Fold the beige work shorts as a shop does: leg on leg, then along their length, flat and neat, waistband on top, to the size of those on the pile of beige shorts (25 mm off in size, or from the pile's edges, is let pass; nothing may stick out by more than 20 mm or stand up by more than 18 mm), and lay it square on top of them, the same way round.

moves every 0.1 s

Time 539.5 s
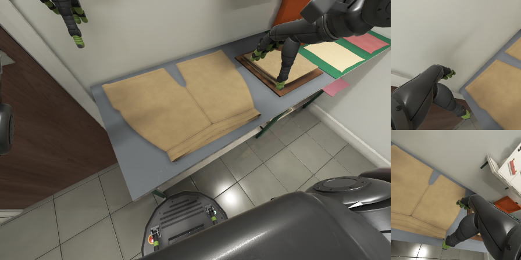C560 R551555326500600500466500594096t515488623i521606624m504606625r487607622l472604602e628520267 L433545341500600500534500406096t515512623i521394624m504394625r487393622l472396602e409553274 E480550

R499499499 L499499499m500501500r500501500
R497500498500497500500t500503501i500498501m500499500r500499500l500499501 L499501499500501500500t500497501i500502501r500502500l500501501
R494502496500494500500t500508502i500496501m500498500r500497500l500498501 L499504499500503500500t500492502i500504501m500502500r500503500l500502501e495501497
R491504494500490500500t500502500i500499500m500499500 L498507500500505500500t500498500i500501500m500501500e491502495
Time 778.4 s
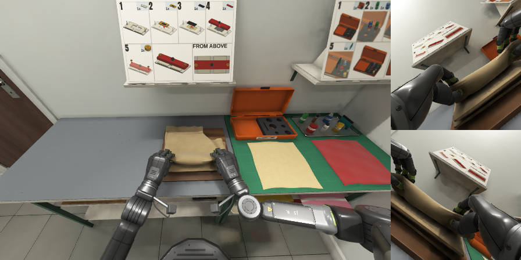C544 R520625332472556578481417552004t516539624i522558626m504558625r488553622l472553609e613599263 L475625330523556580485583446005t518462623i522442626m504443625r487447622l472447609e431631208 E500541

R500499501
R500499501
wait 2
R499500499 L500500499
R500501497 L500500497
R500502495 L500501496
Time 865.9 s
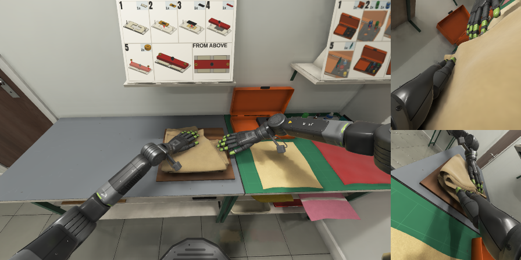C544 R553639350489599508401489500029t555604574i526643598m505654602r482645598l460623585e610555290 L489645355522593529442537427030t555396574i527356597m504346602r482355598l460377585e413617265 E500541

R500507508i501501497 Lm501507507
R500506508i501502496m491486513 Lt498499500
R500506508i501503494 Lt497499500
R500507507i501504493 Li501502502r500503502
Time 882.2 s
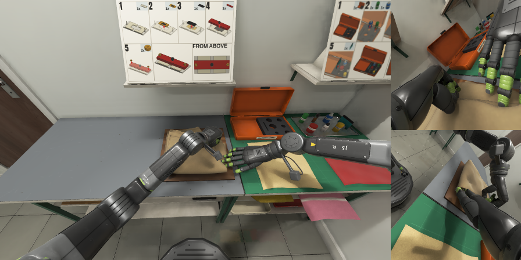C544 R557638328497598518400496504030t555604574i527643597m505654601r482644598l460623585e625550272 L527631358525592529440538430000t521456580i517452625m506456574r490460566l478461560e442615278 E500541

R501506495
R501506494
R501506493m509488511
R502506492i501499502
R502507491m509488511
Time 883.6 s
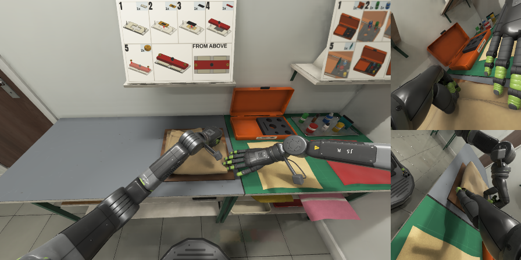C544 R558638325497598518400496504029t555604574i527643598m504654602r482644598l460623585e626549270 L527631358525592529440538430000t521456580i517452625m506456574r490460566l478461560e442615278 E500541

hold
Ri500500499m510487511
hold
Ri500501500 L499499500500500500500
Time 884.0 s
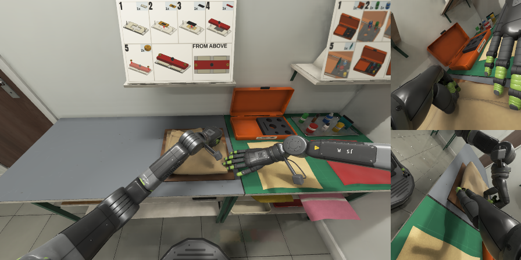C544 R558638325497598518400496504029t555604574i527643597m505653602r482644598l460623585e626549270 L527631358525592529440538430000t521456580i517452625m506456574r490460566l478461560e442615279 E500541

L499496500
L499492501499500501500
L499486501
Ri500500499 L499481500i500500499
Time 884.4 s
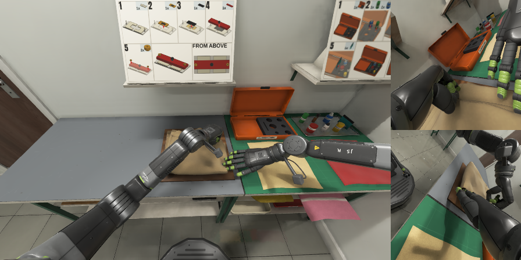C544 R557638325497598518400496503030t555604574i527644597m505653601r482644598l460623585e626549270 L527627358524593528440537429000t521456580i517449625m506456574r490460566l478461560e442614279 E500541

L498481499i500502499
Ri499500500m508487512 L497484500500502501500
L493487500499504502500i500503499
L488489500499505502500i501503499
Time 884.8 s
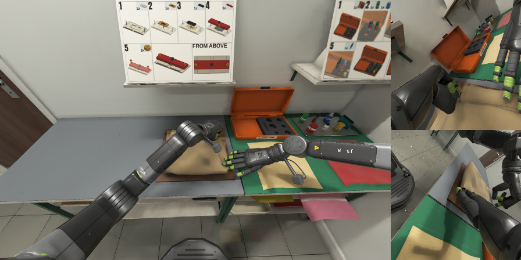C544 R557638325497598518400496503030t555604574i527644597m505653601r482644598l460623585e626549270 L525621358523594527437535431000t521456580i517452624m506456574r490460566l478461560e441611282 E500541

L481489500499505502500
L474490500499505503500
Rm508487513 L468491501499505503500i500501500
Rm507487513 L464491502499506503500
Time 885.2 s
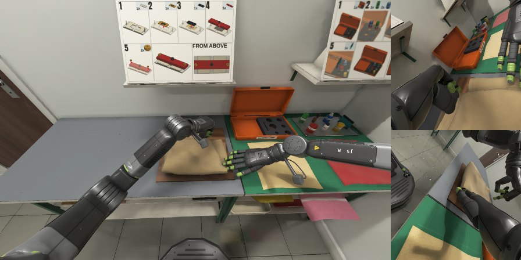C544 R557638325497598518400496503030t555604574i526644597m505654602r482644598l460623585e626549270 L514618358521595524431532435000t521456580i518454624m506456574r490460566l478461560e432608284 E500541

L460492501498506503500
L458493501498506503500i499498501
L458495501499506503500
Rm507487512 L459496501499506503500
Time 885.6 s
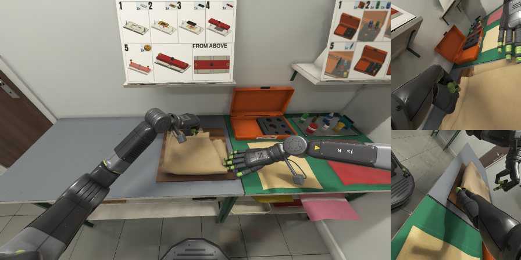C544 R558638325497598518400496503030t555604574i526644597m505653602r482644598l460623585e626549270 L498616359519596521424528441000t521456580i517452625m506456574r490460566l478461560e420604284 E500541

L462497501498507503500
L465498501498506503500
L467499501498506503500
L468501501499506503500
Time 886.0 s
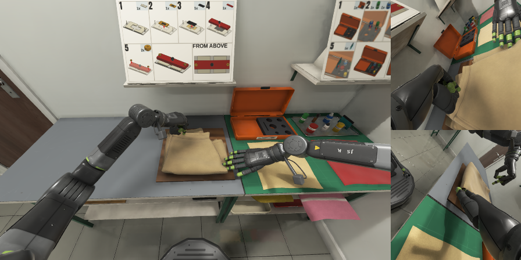C544 R558638325497598518400496503029t555604574i526644597m505653602r482644598l460623585e626549269 L485615359517597517418523447000t521456580i517452625m506456574r490460566l478461560e411600283 E500541

L468501501499506503500
Rm506488511 L469501501499506503500
L470502501498506503500
L472502500498505503500
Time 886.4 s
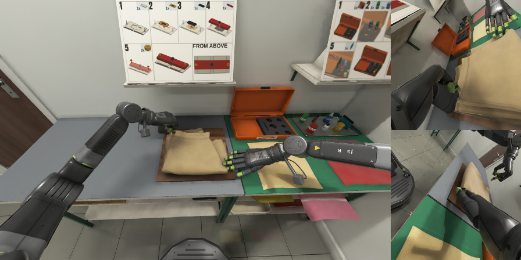C544 R558638325497598518400496503029t555604574i526644597m505653602r482644598l460623585e626550270 L472616359514598514413519454000t521456580i517452625m506456574r490460566l478461560e405597281 E500541

L473503500499505503500
L474503500499505503500
L476504500499504502500
Ri501500500 L478504501499504502500
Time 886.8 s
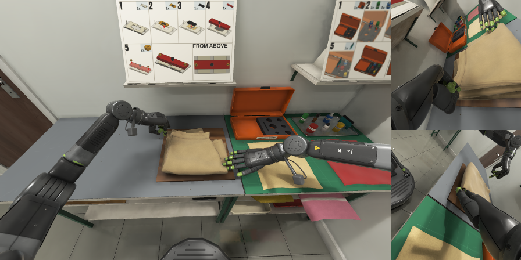C544 R558638325497598518400496503029t555604574i526644597m505653602r482644598l460623585e627550269 L462618360511599512410516459000t521456580i517452625m506456574r490460566l478461560e402595280 E500541

L480505500499504502500
L483503500499503502500
L488502500500502501500
hold
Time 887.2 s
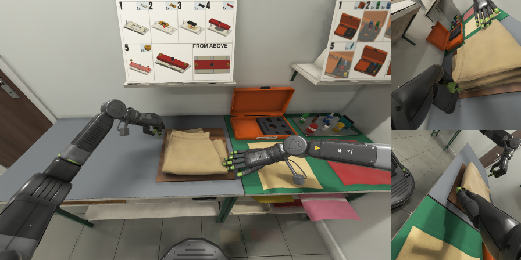C544 R558638325497598518400496503029t555604574i527644597m505653602r482644598l460623585e627550269 L456620360510599511408514463000t521456580i517452625m506456574r490460566l478461560e400594280 E500541

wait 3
Rm506489511
hold
L501500499
hold
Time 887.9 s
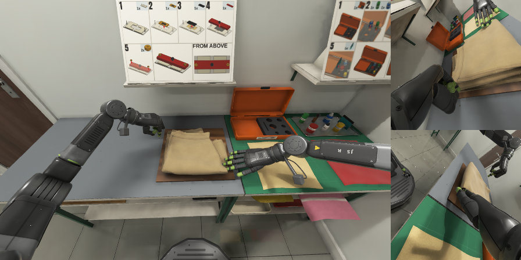C544 R558638325497598518400496503030t555604574i527644597m505654602r482644598l460623585e626550269 L457620360510599511408513463000t521456580i517452625m506456574r490460566l478461560e400594279 E500541

Rm506488511
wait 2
Lt500499500i500498501
Lt509492505i498483504m500500510r500500502
Lt523476508i499448501m498483538r499500520l500501509
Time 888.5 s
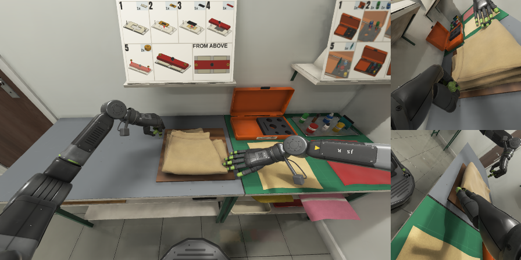C544 R558638325497598518400496503030t555604574i527644597m504653602r482644598l460623585e627550270 L457620360510599511408513463000t526452584i516442627m506457581r490460568l478461560e400594279 E500541

Lt531463505i503421484m497435549r496468550l495488534
Lt527457494i510428472m498401523r493416542l484449542
Lt514461482i509457474m500409488r493399509l481421518
Lt503475485i507483485r496428482l487431492
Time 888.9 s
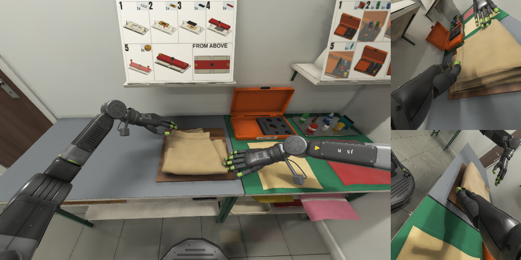C544 R558638325497598518400496503030t555604574i527644597m504653602r482644598l460623585e627549270 L457620360510599511408513463028t560403578i524364605m503355611r483371611l460399601e400594279 E500541

Lt497488490m501484486l496468485
Lt496496499i502495495m501496495r500493492l501491493
Lt498500502i501494493r500497496l501495495
L500501499500500501500t499500501i501495494
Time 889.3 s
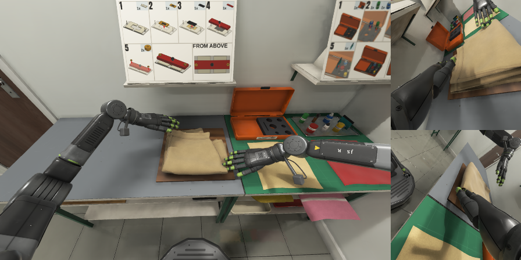C544 R558638325497598518400496503030t555604574i527644597m504653602r482644598l460623585e627549270 L457620360510599511408513463028t556396575i526359600m505347602r482356598l460379587e400594279 E500541

L500503498
L501505498499501502500i500500499
L502507497499502502500
L503508497500502503500i500500499
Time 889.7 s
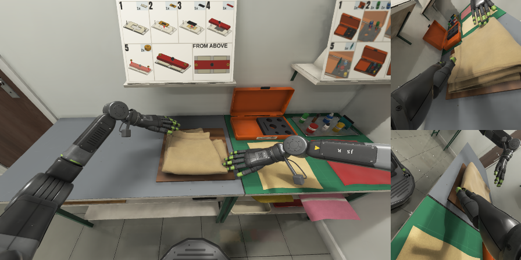C544 R558638325497598518400496503030t555604574i527644597m505653602r482644598l460623585e627549270 L457622359507599510407511464027t555396574i526361602m505347602r482355597l461377585e400594280 E500541

L503510497500502503500i501496495
L503510497500502503500
L502510497499502503500
Rm505488512 L502510497
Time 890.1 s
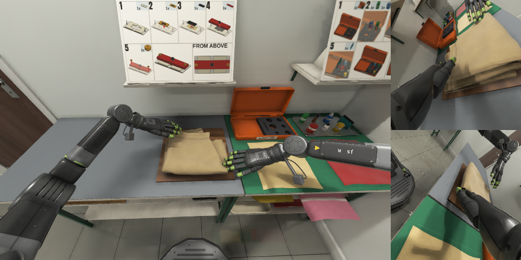C544 R558638325497598518400496503030t555604574i527644597m504653602r482644598l460623585e626549270 L458627358503600509406506466028t555396574i527360601m505347602r482355597l461377585e401595280 E500541

L503510496500501503500i500497496
L503510496500502503500
L502508497500502503500
L501507498
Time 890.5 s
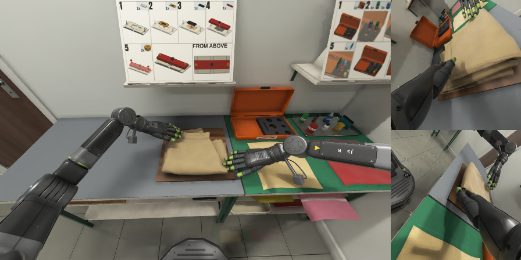C544 R558638325497598518400496503030t555604574i527644597m504654602r482644598l460623585e626550270 L459631357500600509405503468028t555396574i526360601m505347602r482355597l461377585e402596280 E500541

Rm506488512 L501506498500501502500
L501504498
hold
R501506497499499495500
hold
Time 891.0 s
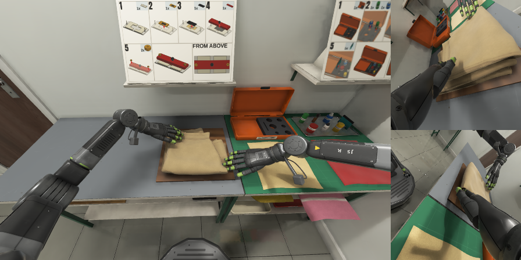C544 R558638325497598518400496503030t555604574i527644597m504654602r482644598l460623585e626550269 L459632357498600509405501469028t555396574i526360601m505347602r482355597l461377585e403597280 E500541

hold
L499500499
L499502500
L499504500
L500505499
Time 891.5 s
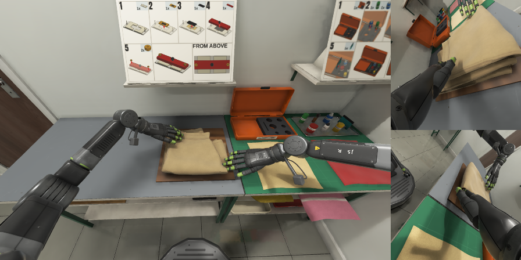C544 R558638325497598518400496503030t555604574i527644597m504654602r482644598l460623585e627549269 L459633357499600509405501469028t555396574i526360601m505347602r482355597l461377585e403597280 E500541

Rm506487512 L500505499
L500505499
Rm506487511 L500505500
L500505500
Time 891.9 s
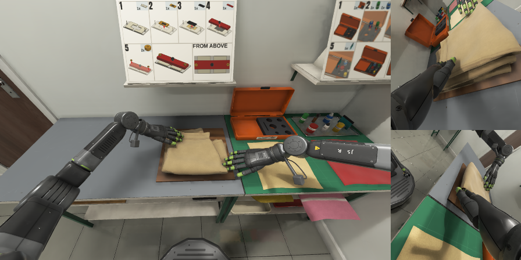C544 R558638325497598518400496503030t555604574i527644597m504653602r482644598l460623585e627549269 L459636357499600509405501469028t555396574i526359601m505347602r482355597l461377585e403598279 E500541

L500504500i500497495
Rm506487512 L500504499i500497495
L500504499i500499498m500500501
Li500499497
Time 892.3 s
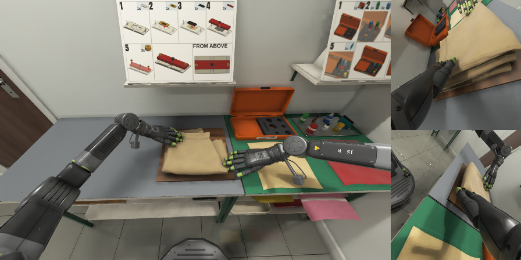C544 R558638325497598518400497503030t555604574i527644597m504653601r482644598l460623585e627549270 L459637357500600510405503469029t555396574i526358599m504346600r482355597l461377585e403598279 E500541

L500503499499500501500i501499496m500501502
L500504499m500502502
Ri500499499m506487513 L500504499i501497493m500502503
Li501498496m500503503
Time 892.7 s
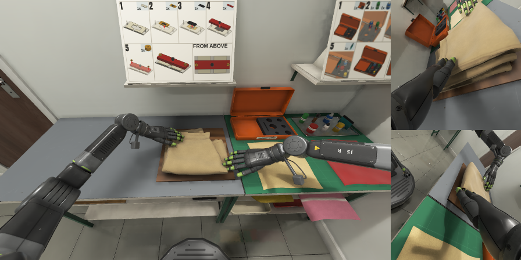C544 R558638325497598518400497503029t555604574i527643597m504653601r482644598l460623585e627549270 L459637357500600509405503469030t555396574i527356594m504345600r482355597l461377585e403599279 E500541

Li500500499m500504504
Ri500500501 Li500502504
Ri500499502 Lm500504505
Ri500499502 Li500502504m500505505
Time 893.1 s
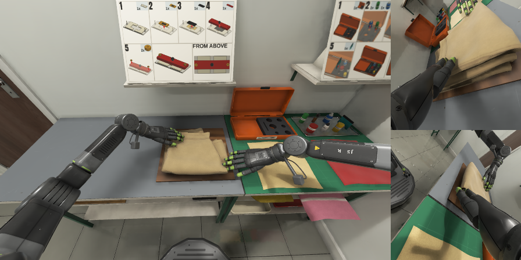C544 R558638325497598518400497503029t555604574i527643597m504654601r482644598l460623585e626549270 L459638357500600510405503469030t555396574i527356595m504345600r482355597l461377585e403599279 E500541

Ri500501500 L499504499m500505506
Li499501502
Li499500501m500505506
Ri500500499 L499505499m500506507
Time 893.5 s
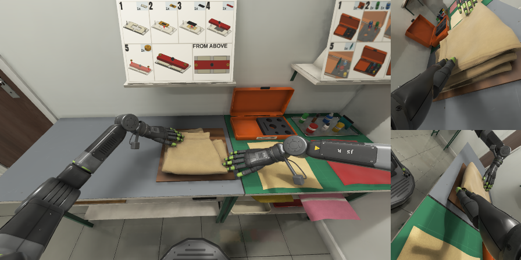C544 R558638325497598518400497503030t555604574i527644597m504654602r482644598l460623585e626549270 L460638357501600510405504469030t555396574i527356596m504345600r482355597l461377585e403599279 E500541

Ri500501498m507487513
Ri500500499 L499506499i500501502
Lm501507508
Ri500499501 Li500502502
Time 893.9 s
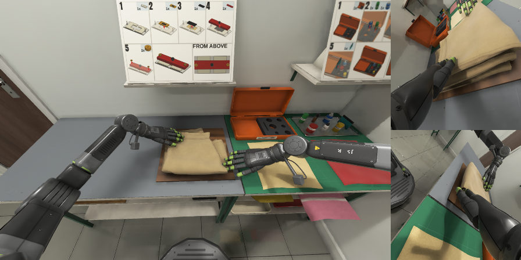C544 R558638325497598518400496503030t555604574i527644596m504654602r482644598l460623585e627549270 L459638357501599510405504469031t555396574i527356596m504345600r482355597l461377585e403599278 E500541

L499506499i500501500m501508509
L498506499498499503500
Li500502502m501508509
Rm507486512 L497506499498498504500m501509509
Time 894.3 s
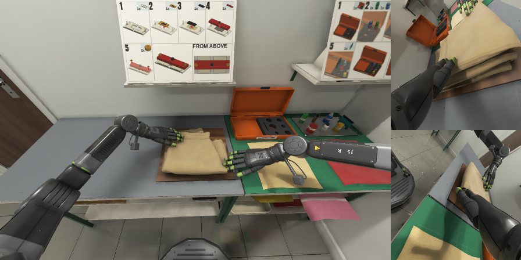C544 R558638325497598518400496503030t555604574i527643597m504654602r482644598l460623585e626549270 L459638357502599510405505469031t555396574i527356595m504345600r482355597l461377585e403599278 E500541

L496506499498498504500i500502503m500510510
L495506498498498504500m500510510r500500501
R501506498 L494506498498497503500i499502503m499510511
L494506498m499511512
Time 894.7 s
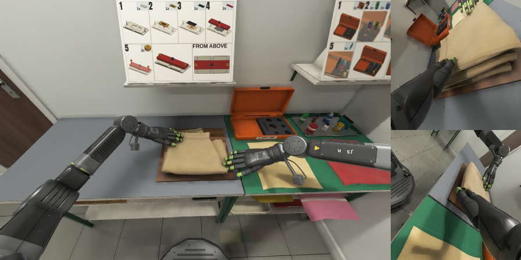C544 R558638325497598518400497503029t555604574i527643597m504653601r482644598l460623585e626549270 L459638357502599510406505467031t555396574i527355596m505345599r483354597l461377585e402600277 E500541

L493506498498497504500i499503504
L493506499498497504500m499512512r500501501
Rm507486513 L493506499498496504500i499503503m498512513
L493507499i499502502m498513513r500501501
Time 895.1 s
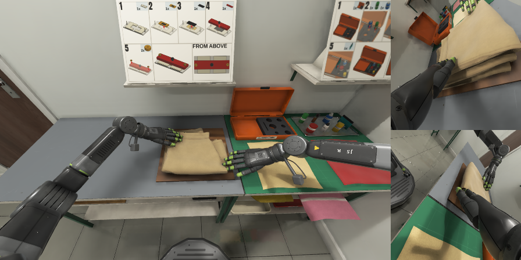C544 R557638325497598518400497503029t555604574i527643597m504653602r482644598l460623585e626549270 L458638356501599511407505464030t555396574i527356596m506345600r483355597l461377585e402600277 E500541

L492507498498497504500i499502502
L493507498498497503500i499504503m497514514r499501501
L493507499498497503500i499504504
Rm507486514 L493507499497497504500m497515514r499501501
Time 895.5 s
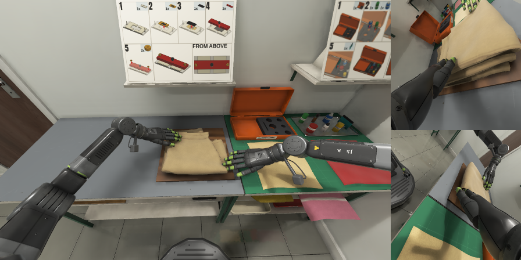C544 R557638325497598518400497503029t555604574i527643597m504653601r482644598l460623585e626549270 L457638356502599511408506462030t555396574i526357596m506345600r482355598l461377585e401600275 E500541

Lr500501501
Lm496515514
Li500503503m496515514
hold
Lm496515515
Rm507486513 Li500502503r501501500
Lm496516515
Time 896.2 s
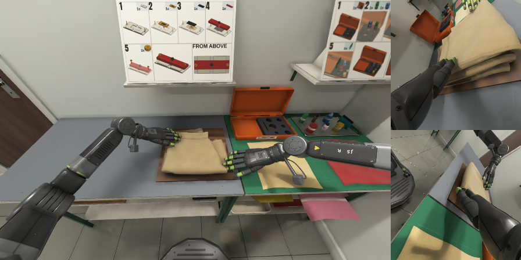C544 R558638325497598518400496503029t555604574i527643597m504654602r482644598l460623585e626549270 L457638356501599511408505461030t555396574i526357597m505346601r482356598l461377585e400600275 E500541

Lr501500500
hold
Lm495516515
Rm507486512 L494508499497498504500i500502502
L494508499497497504500
L493508499r499500500
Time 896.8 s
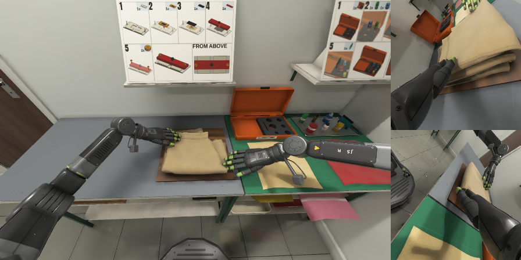C544 R557638325497598518400497503029t555604574i527643597m504653602r482644598l460623585e626549270 L457638356502599511408506461029t555396574i526357597m505346601r483356598l461377585e400600275 E500541

L492508499497497504500m496517515
L492508499497496504500
L492508498i501502502
L491509498497496505500m495517515
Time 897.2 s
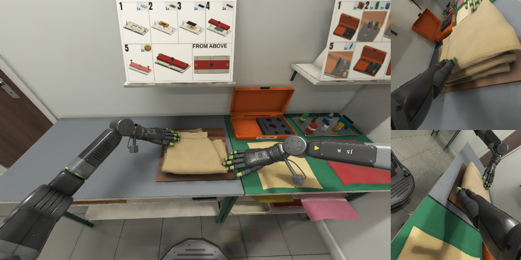C544 R557638325497598518400497503029t555604574i527643597m504653602r482644598l460623585e626549270 L456638356502599511409506459029t555396574i527357597m505346602r482355598l461377585e399600274 E500541

L491509498497496505500i501501501
L491508498497496504500
L491508498497496504500
L491509498497495504500
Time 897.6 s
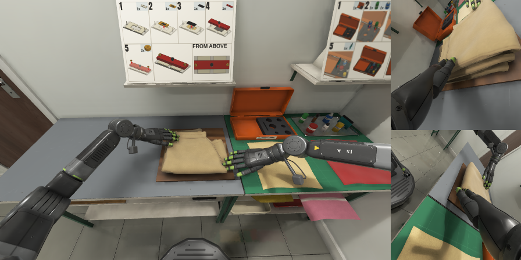C544 R557638325497598518400497503029t555604574i527643597m504653602r482644598l460623585e626549270 L455638355501599511410506456029t555396574i527357597m504346601r482355597l461377585e398601273 E500541

L491508498
L491508498497496505500i500501502
Rm507486513 L491509498497496505500r501500500
L492509498497495504500
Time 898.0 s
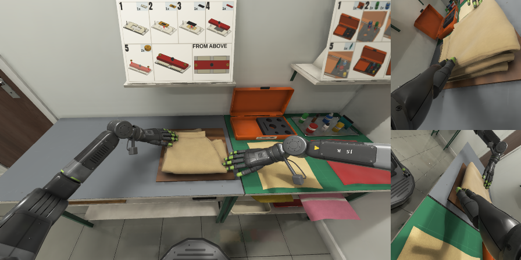C544 R557638325497598518400497503029t555604574i527643597m504653602r482644598l460623585e626549270 L454638355500599512412506454030t555396574i528356597m504346601r482355597l461377585e397601272 E500541

L491509498i499502502m496518516
L492508498496496504500
Rm508486514 L492508498i499502501
hold
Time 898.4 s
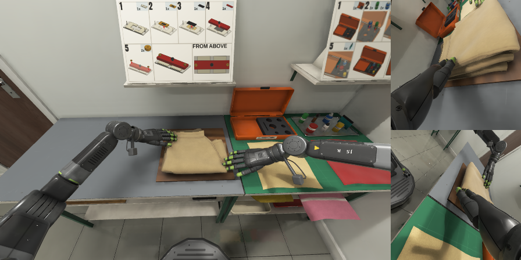C544 R557638325497598518400497503030t555604574i527643597m504654602r482644598l460623585e626549270 L453638354500599512413506451029t555396574i527356597m504346601r483355597l461377585e396601271 E500541

L494509499
Lr500500501
Lm497518516
Rm507485513
